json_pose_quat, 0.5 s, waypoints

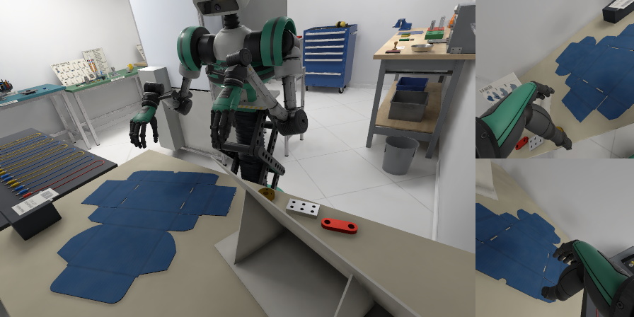R 458 -171 943, 24 6 -97, 93 25 25, 67, tips 15 6 124, 21 88 126, 3 88 126, -12 88 121, -28 88 109. L 424 166 1016, 0 0 -100, -100 0 0, 96, tips 15 12 123, 21 -106 124, 4 -106 125, -12 -107 122, -28 -104 102. Base. Camera 1003 576 1333, -72 -47 -51, -49 87 -11
{"right": {"position": [0.458, -0.171, 0.943], "rotation": [0.077, 0.602, 0.788, 0.100], "gripper": 0.067, "thumb": [0.015, 0.006, 0.124], "index": [0.021, 0.088, 0.126], "middle": [0.003, 0.088, 0.126], "ring": [-0.012, 0.088, 0.121], "little": [-0.028, 0.088, 0.109]}, "left": {"position": [0.424, 0.166, 1.016], "rotation": [0.001, 0.707, -0.707, -0.001], "gripper": 0.096, "thumb": [0.015, 0.012, 0.123], "index": [0.021, -0.106, 0.124], "middle": [0.004, -0.106, 0.125], "ring": [-0.012, -0.107, 0.122], "little": [-0.028, -0.104, 0.102]}, "base": [0.000, 0.000, 0.000]}

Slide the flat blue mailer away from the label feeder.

{"right": {"gripper": 0.054, "thumb": [0.071, 0.081, 0.093], "index": [0.033, 0.143, 0.097], "middle": [0.005, 0.150, 0.105], "ring": [-0.019, 0.132, 0.109], "little": [-0.041, 0.113, 0.096]}}
